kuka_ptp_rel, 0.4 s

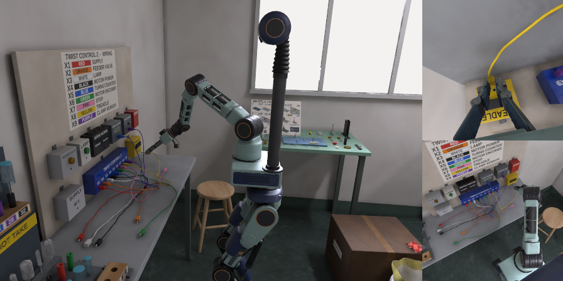R joints 27 57 -21 94 -67 -45 48, 635 -359 84, 77 -1 -63, 1 100 0, 15. Torso joints 382. Base. Camera 44 1430 744, 11 -95 -30, -99 -12 2

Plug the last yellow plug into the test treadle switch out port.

PTP_REL {A1 -0.20, A2 0.50, A3 0.13, A4 -3.43, A5 -2.47, A6 1.32, A7 3.93}
GRIP(0.0)
